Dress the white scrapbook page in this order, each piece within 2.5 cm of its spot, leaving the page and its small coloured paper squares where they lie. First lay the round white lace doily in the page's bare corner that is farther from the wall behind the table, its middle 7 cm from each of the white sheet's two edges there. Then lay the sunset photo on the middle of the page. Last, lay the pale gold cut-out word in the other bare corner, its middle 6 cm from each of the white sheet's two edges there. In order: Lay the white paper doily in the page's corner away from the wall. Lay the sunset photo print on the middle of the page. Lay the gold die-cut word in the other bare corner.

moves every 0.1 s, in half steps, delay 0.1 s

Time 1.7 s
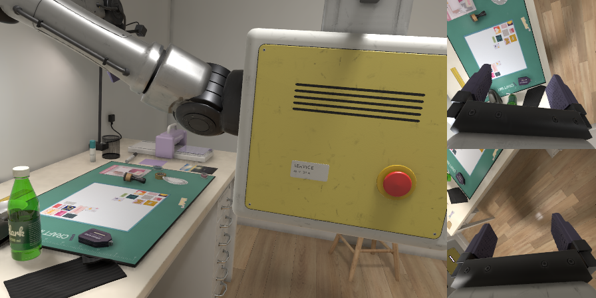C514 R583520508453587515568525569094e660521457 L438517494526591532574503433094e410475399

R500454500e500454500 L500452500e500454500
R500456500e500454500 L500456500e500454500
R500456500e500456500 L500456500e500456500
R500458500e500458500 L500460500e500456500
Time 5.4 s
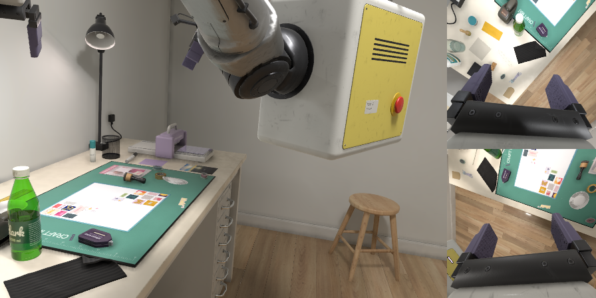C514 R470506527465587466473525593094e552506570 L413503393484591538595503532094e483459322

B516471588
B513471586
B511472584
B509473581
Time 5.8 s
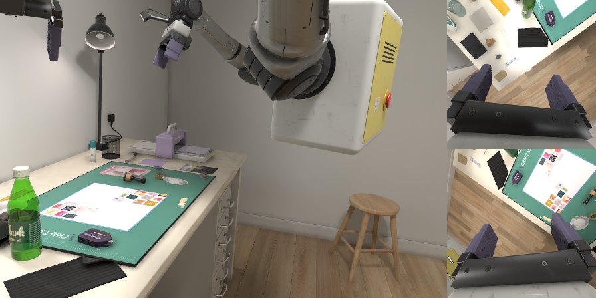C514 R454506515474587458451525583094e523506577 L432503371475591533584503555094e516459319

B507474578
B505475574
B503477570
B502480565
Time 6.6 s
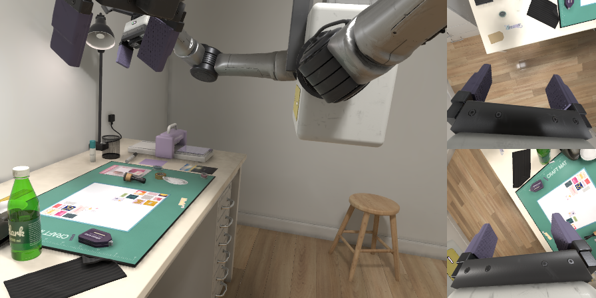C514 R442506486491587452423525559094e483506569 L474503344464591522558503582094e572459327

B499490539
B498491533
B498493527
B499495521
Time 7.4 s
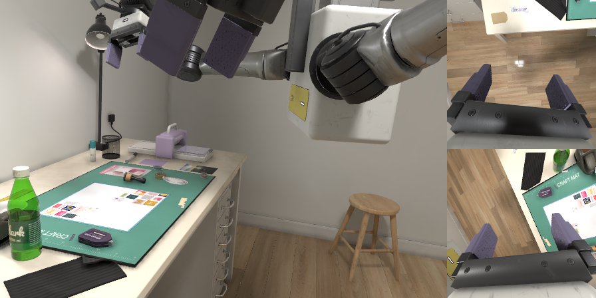C514 R442506474497587451417525549094e472506562 L491503338462591517547503588094e591459333

hold
hold
hold
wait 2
R498502502500504498500
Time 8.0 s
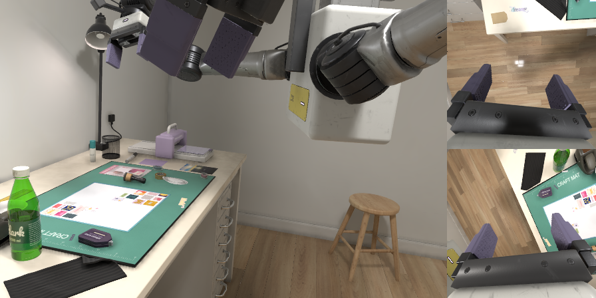C514 R442506474497587451417525549094e472506562 L491503338462591517547503588094e590459333

R496504502498508496500
R494506504498512494500
R494508506498516494500
R492510508498520492500e504518506
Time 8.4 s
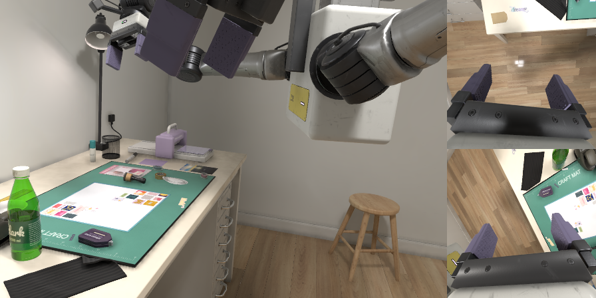C514 R441507475497587450422529555094e473507563 L491503338462591517547503588094e590459333

R490512510496524490500
R488514510496526486500
R486516512494530484500e506522508
R484518514494536482500e506526506
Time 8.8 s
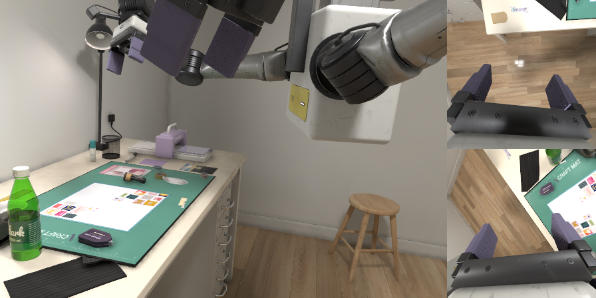C514 R438510477495585448436537567094e474511564 L491503338462591517547503588094e590459333

R484522516494540482500e508526510
R482524520494542480500e510524514
R480526522492546478500e512530514
R480528524492550476500e512534512
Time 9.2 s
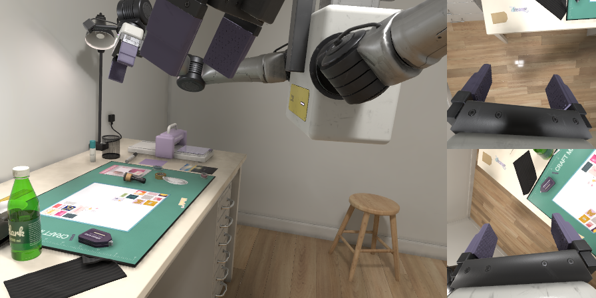C514 R435514481491584446465548580094e476516567 L491503338462591517547503588094e590459333

R480530524492552474500e514534514
R480534528490554472500e516534516
R478534532488558470500e518536516
R478538534488562468500e520538516
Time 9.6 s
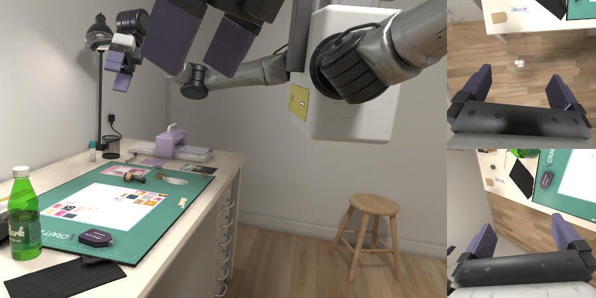C514 R430521487487582445508557582094e479524570 L491502338462591517547503588094e590459333

R480540534488564466500e520536516
R480544538488566466500e522536518
R480546542486568466500e524538518
R480546544486570464500e526538518
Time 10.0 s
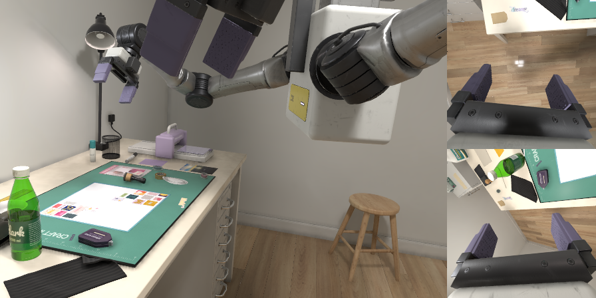C514 R426530495481581445556555562094e484531573 L491503338462591517547503588094e590459333

R482548546484572464500e528538518
R484550548484572464500e530538518
R486552550484574464500e532536518
R488554552482576462500e534534520
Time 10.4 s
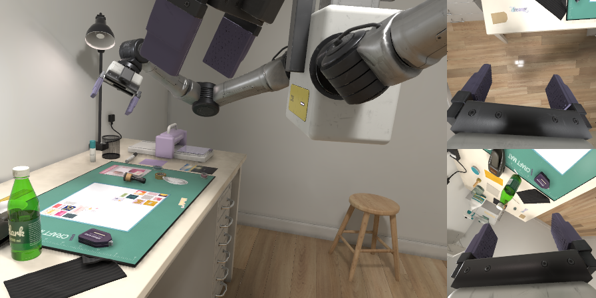C514 R423540504474581448590541518094e490539577 L491502338462591517547503588094e590459333

R488554556482578464500e536534520
R492556558482578464500
R494554560480578464500
R496554562480578466500
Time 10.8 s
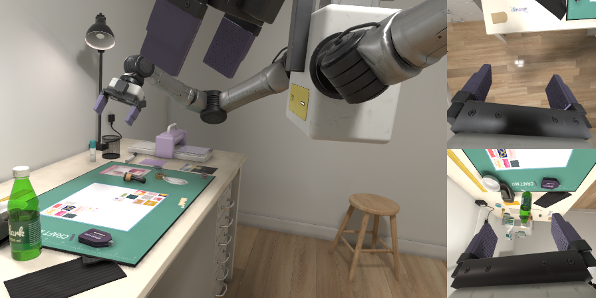C514 R421551516467582453591515462094e497546581 L491503338462591517547503588094e590459333

R498556562480578468500
R502556562480580470500
R506554564478580470500
R508552564480578472500
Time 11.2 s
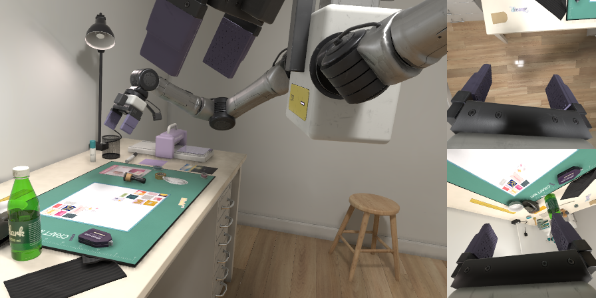C514 R421562529461583461557489419094e506552585 L491503338462591517547503588094e590459333

R508552566480578474500e540518522
R510550566480576476500e540514522
R514548566480576478500e542514520
R516544564480574480500e542514518
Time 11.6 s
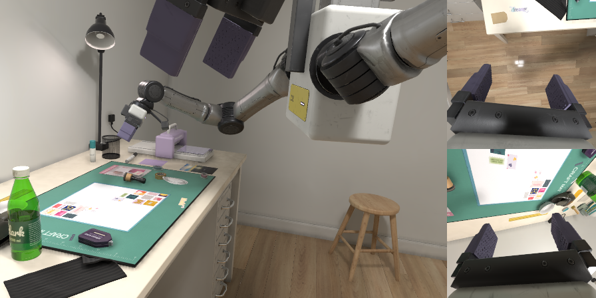C514 R423572543457586471504470405094e514556589 L491502338462591517547503588094e590459333

R518544562482572484500e540514518
R518540562482570486500e540512516
R520538560482568488500e538510514
R520536558484566488500e538506514
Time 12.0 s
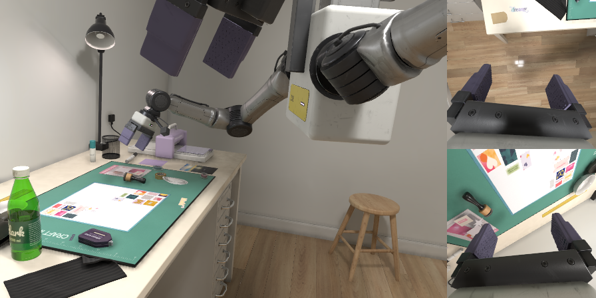C514 R427581555455587482456460420094e522558592 L491502338462591517547503588094e590459333

R522534558484564490500e536506516
R522530556486560494500e534504514
R522528552486558496500e534504514
R522524548488554496500e530502512
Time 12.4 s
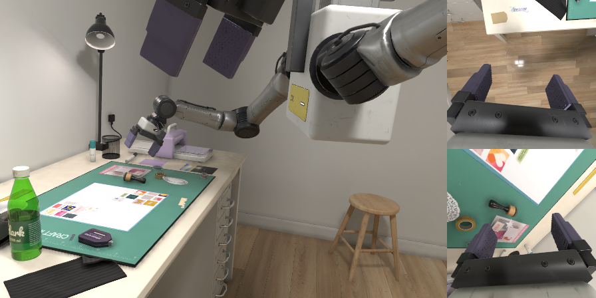C514 R431587566454588492425456451094e530559595 L491502338462591517547503588094e590459333

R520522546488550496500e528502510
R520520544490548498500e526500510
R520518542490544500500e526500510
R520516538490540500500e524500510
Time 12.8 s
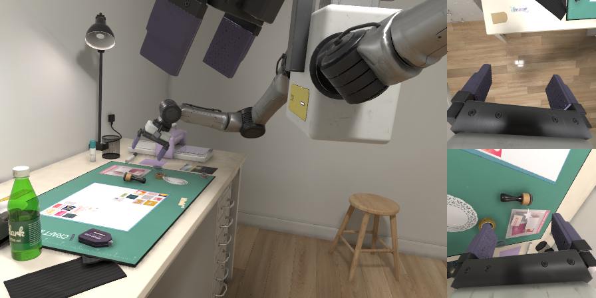C514 R436592576454589501412455482094e535559597 L491503338462591517547503588094e590459333

R516512534492536502500e520498508
R514510530494534502500e518498506
R514510526494530502500e516498506
R514510524494526502500e514500506
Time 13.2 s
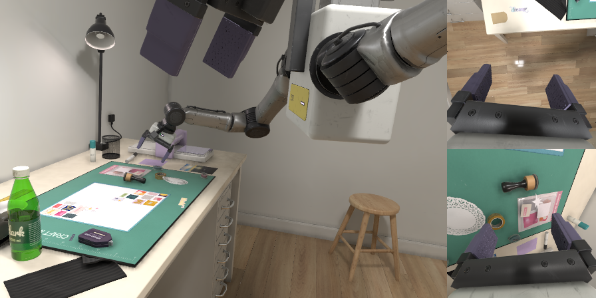C514 R439594582454589507412454507094e539559599 L491503338462591517547503588094e590459333

R512508522496522502500e512500506
R508506518496518500500e510498504
R506502512498514500500e506498502
R504502508498510500500e506498502
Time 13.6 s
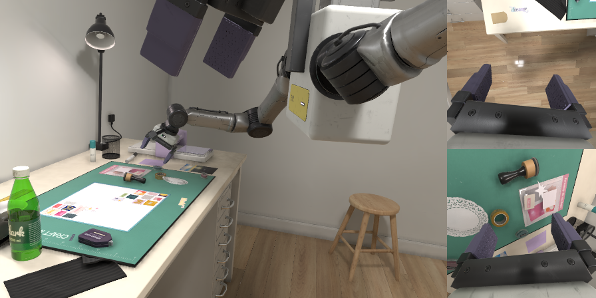C514 R441595586455588511414453520094e541559600 L491502338462591517547503588094e590459333

R504502504
R502502502
hold
hold
R502518496
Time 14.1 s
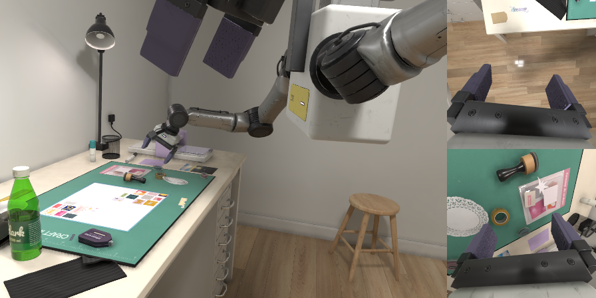C514 R441595586455588512414453522094e541559600 L491503338462591517547503588094e590459333

R504538492
R506560488
R506566490
R504558492
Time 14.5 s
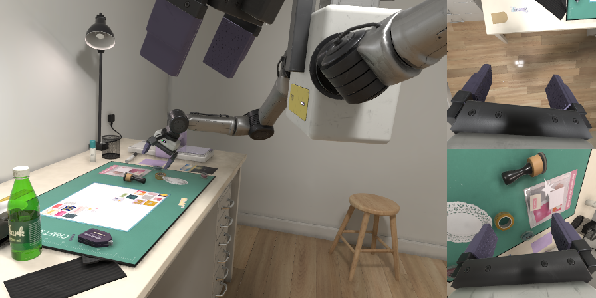C514 R442604585455589511414454522094e543563597 L491503338462591517547503588094e590459333

R502542498
R500530500
R500522500
R500514500
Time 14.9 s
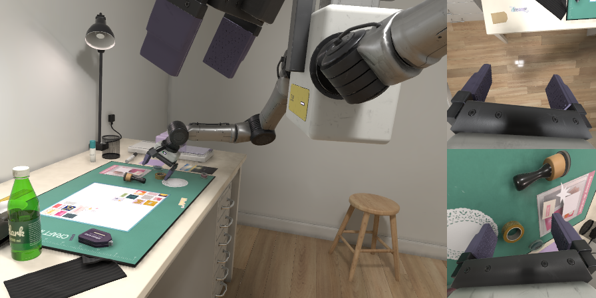C514 R442612584455589512414453522094e543565594 L491503338462591517547503588094e590459333

hold
hold
R518506494502500504500
R538504490502502508500e542498512
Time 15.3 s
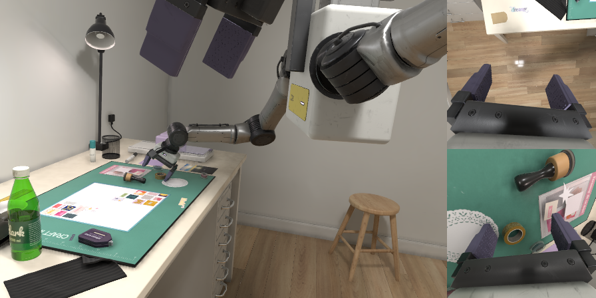C514 R442613584455589511414454522093e544565594 L491503338462591517547503588094e590459333

R560502484502500510500e562494518
R572502482502500512500e574492518
R576500480504500512500
R578500478504500512500
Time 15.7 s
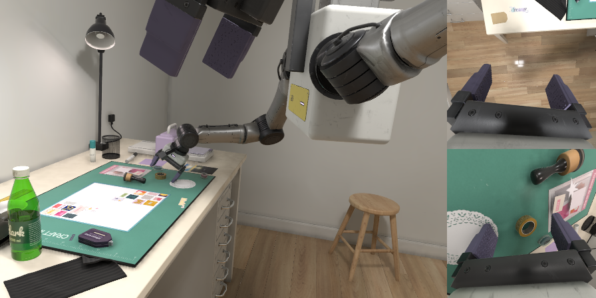C514 R454612581449585513418447521093e557564598 L491503338462591517547503588094e590459333

R578500478502500512500
R578500480502500510500
R576500480504500510500e578488500
R574500480504500510500e576488496
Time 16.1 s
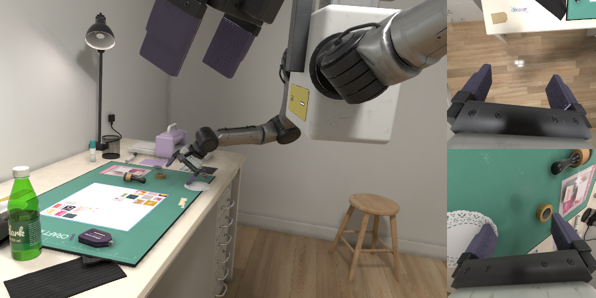C514 R469611578443581515422441520093e573562598 L491503338462591517547503588094e590459333

R564500484502500510500e568490492
R552498486502500508500e558492490
R544486488502500506500
R544476486502500506460
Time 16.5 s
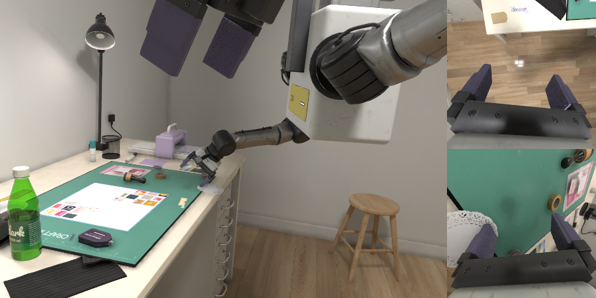C514 R481610574438577516426436519094e585560597 L491502338462591517547503588094e590459333

R562480484502500512460
R584496478504500516460e604488456
R602508472504500520460e624486434
R602512472506500522460e628486414
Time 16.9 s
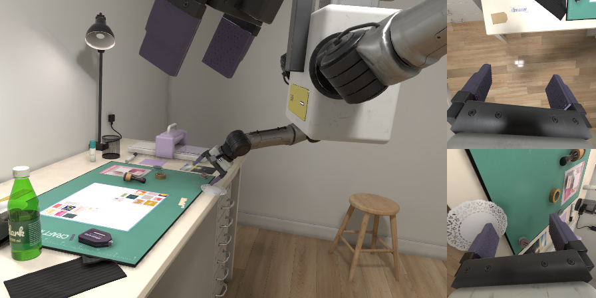C514 R495607571432571517431429517078e604557589 L491503338462591517547503588094e590459333

R588522478508502526466e622496386
R570532482508500530500e604510358
R546542486508500532500e576530336
R526544492508500530500e542542332
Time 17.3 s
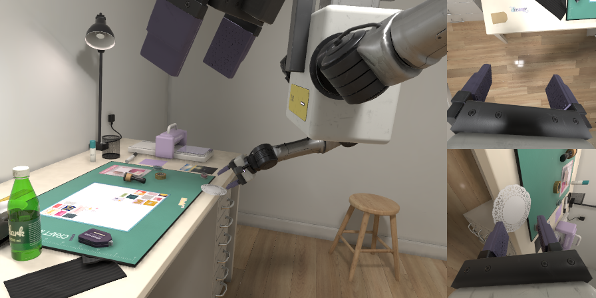C514 R511612566419556520446417514042e626558563 L491503338462591517547503588094e590459333

R510536496506500526500
R506526496504500518500
R504514498
R502504500502500504500
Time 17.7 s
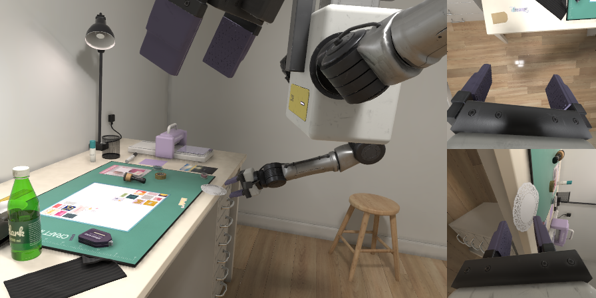C514 R514619565412541523460409510040e627564541 L491502338462591517547503588094e590459333

hold
R500500502500500500500
R500500500
hold
